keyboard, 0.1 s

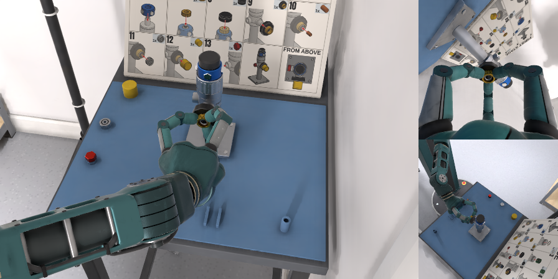R -10 512 514, 18 0 98, -34 -94 6, 17, tips 0 -17 136, 15 9 136, -15 8 136. Base. Camera 613, 0 74 67, 100 1 0

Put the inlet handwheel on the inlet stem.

> d1 f1 w4 x15
